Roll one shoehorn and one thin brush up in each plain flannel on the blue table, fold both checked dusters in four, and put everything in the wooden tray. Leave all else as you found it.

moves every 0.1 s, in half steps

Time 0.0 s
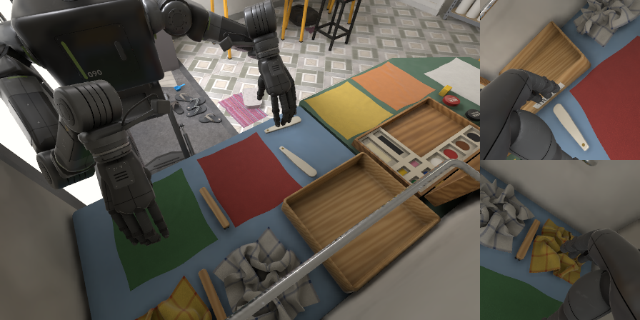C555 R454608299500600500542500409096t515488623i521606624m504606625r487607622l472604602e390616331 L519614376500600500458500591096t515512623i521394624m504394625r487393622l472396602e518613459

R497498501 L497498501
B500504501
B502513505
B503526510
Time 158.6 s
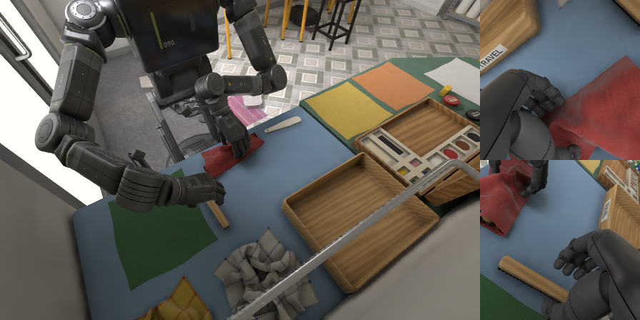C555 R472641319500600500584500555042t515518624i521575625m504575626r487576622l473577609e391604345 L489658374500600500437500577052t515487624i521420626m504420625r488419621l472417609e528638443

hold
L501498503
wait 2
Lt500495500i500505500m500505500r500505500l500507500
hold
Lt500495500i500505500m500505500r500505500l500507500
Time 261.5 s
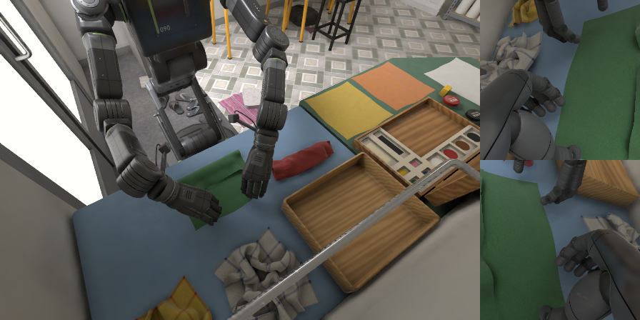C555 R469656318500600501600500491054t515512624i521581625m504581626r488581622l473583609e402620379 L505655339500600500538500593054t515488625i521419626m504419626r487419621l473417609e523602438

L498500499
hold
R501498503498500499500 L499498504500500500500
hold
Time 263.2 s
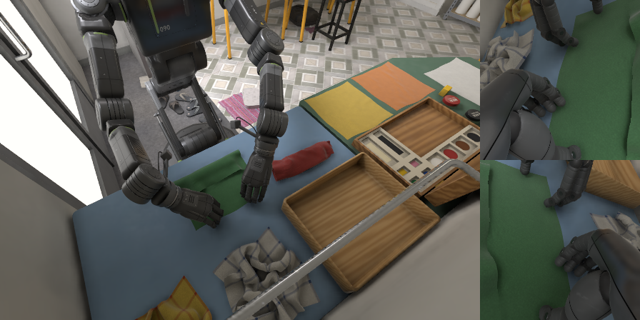C555 R470661317501600500600499494054t515512624i521581625m504581625r488581622l473583609e403620380 L505661338500600499540501592053t515488625i521420626m504419625r487419621l473417609e519604437

R506502502t500507500i500497500r500494500l500494500 L498504499t500493499i500504499m500502499r501507500l500506500
Rt501512499i500494499m500497499 L498504499t501487498i500506499m500503499
Rt501516498i500492499m500496499 Lt501484498i500508499m500504500l500503500
Rt501514498i500493499m500495499r500497500l500497500 Lt501487498i500507499m500505500r500503500l500503500
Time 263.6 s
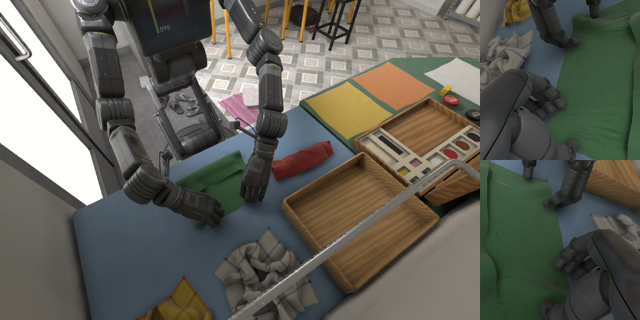C555 R470661317500600500600500494044t515519624i521577625m504579625r488576622l473578609e404619379 L505661338500600499540501592043t515480624i521423625m504422624r488425621l472422609e518603436

R501502504i500495500m500496500r500496500l500496500 Li500507500m500505500r500504500l500505500
Rt500502500m500496500r500495500l500495500 Lt500498500m500504500r500505500l500505500
Rt500499501m500497501r500495500l500496500 L502502505t500502501i500503500r500505500l500505500
R499502502t500502500i500496500m500496500l500496500 L501502503t500502501i500503500m500502500l500504500e494490494
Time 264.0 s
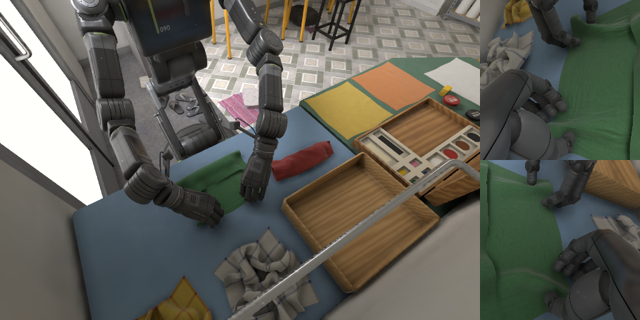C555 R471662317501600500600499494029t516529623i521572625m504574624r488570622l473573609e404620380 L505661337500600499540501592029t516471623i521429625m504427625r488430621l472428609e518603436

R504502501t500502500r500497500 L500504500t500502501m500502500r500503500l500503500e491486490
R504502501501500503500t500500501r500498500l500497500 L500502500t500502500l500502500e491490490
Rt499498501i500499500r500498500 Lr500502500l500502500e494498494
Rt499497501m500499501r500498500l500498500 Lt500502501
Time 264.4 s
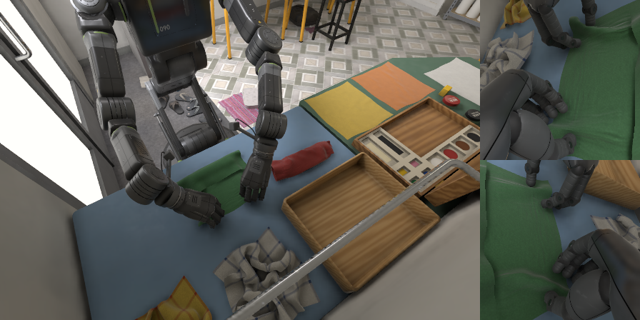C555 R472661317501600500600499494025t516530623i521569625m504571624r488568622l473570609e405618379 L504661337500600499540501592029t516473623i521431625m504429624r488433621l472431609e517602435

Rr500498500l500498500 Lm500500501
Rt499497501r500498500 Lt500502501i500499501
Rl500498500 Lm500501500r500501500l500501500
R499502502t500501500i500498500m500498500r500499500 L501504503t500497499i500503500m500502500r500502500l500502500
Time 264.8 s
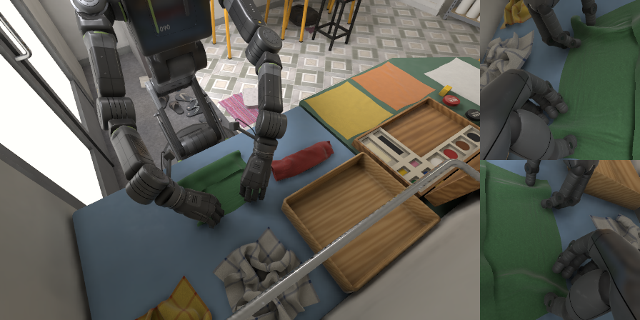C555 R472661317500600500600500494027t515528624i521569625m504570625r488565621l473567609e405618379 L504661337500600499540501592030t515475624i521431625m504430625r488435621l472433609e517601435

R502502501t500504499i500496500 L500504500t500492498i500504499m500503499
R504502501m500498500r500499500 L500504500t500493499m500503500
Rt500502500i500498500l500499500 Lt500496500
Rm500499500r500498500l500498500 L501502503t500501500i500501500r499501500l500501500
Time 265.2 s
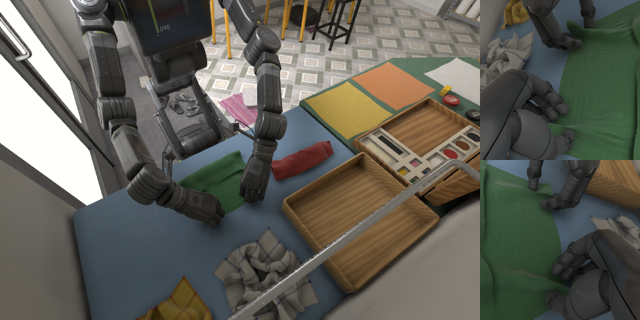C555 R472661317500600500600500494021t515531623i521566625m504568625r488564621l473566609e406618379 L504661336500600499540501592020t516469623i521434624m504433625r488436621l472434609e516601434

Rt500498500 Lt500502500r499502500l500502500
Rt500498500r500498500 Lt500502501
Lt500502501
R499502502t500501500m500499500 Lt500499500i500501500
R501502503t500506499i500497500m500498500 L501502503t500495499i500504500m500502500
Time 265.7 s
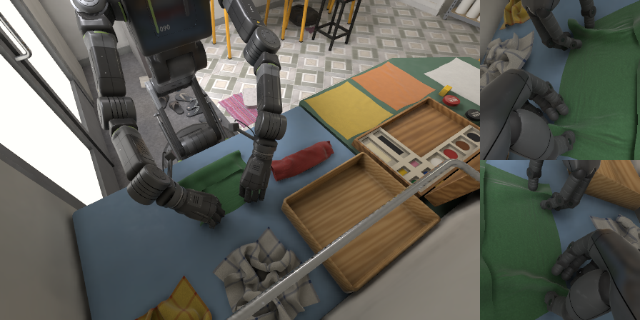C555 R473661317500600500600500494022t515530623i521565625m504567625r488562621l473565609e406618379 L504661336500600499540501592021t515470623i521435625m504433625r487438621l472436609e516601434

R503502503t501511498i500495499m500497500 L500502500t501490497i500506499m500503499e493490489
Ri500495499 Lt501490497i499506498m500503499r500501500l500501500
R501502503t501508498i500495499m500497499r500499500l499498500 Li500505499m500503500r500502500l500502500
Rt500502500i500497500m500498500r500498500 Lt500499500i500502500m500501500
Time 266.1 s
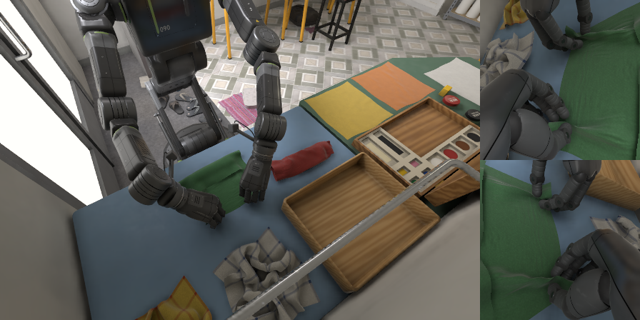C555 R473662317500600500600500494007t517541621i521561624m504564624r488561621l473564609e406618379 L504662335500600500540500592007t517460621i521440623m504436624r487439621l472437609e515600433

Rt499497501i500499500l500497500 Lt499503502i500500501
Rt499494502i500501501m500500501r500498500 Lt499506503i500498501m500500501r500501500l501501500
Ri500500501m500499501r500498500l500498500 Lr500501500
R499502502t500502500i500498500m500498500 L499502502t500497499i500502500m500502500r500502500l500502500
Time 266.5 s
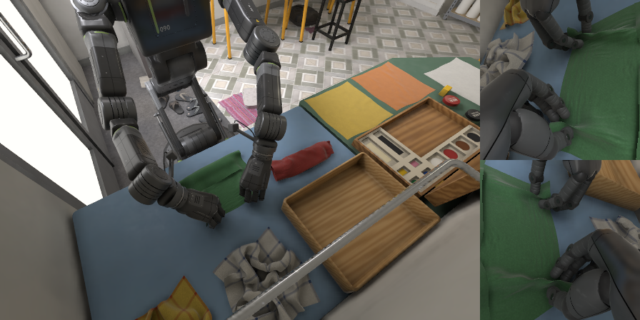C555 R473661317500600500600500494011t516536623i521561625m504563625r488559621l473561609e406618379 L504661335500600499540501592012t516465623i521440624m504437625r487440621l473439609e515600433

R502502501t501508497i500495498m500497499l500499500 L498502499t501491497i500505499m500504499r500502500l500502500
R504502501t501508498i500496499m500497499r500499500l500498500 Li500504499
Rt500503500r500499500 Lt500496499m500502500r500502500l500501500
Ri500499500 Lt500500501l500501500
Rt499498501r500498500l500499500 Lt499503502i500499501
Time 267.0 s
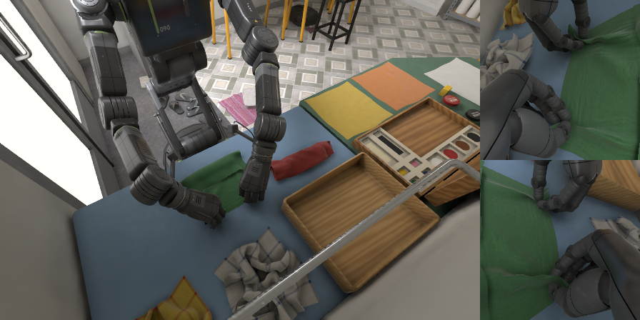C555 R474662317500600500600500494002t516542622i521558624m504560624r488558621l473559609e407617379 L503662335500600499540500592001t516458621i521444623m504440624r487443621l472441609e514599432

Rt499497501i500500501m500500501l500499500 Lt499504502m500500501l500501500
Rt499496501i500501501r500498500 Lt499504501r500501500l500502500
Rt500496501l500499500 Lt500504501m500501501r500502500l500502500
Rr500499500l500498500 Lt500503501
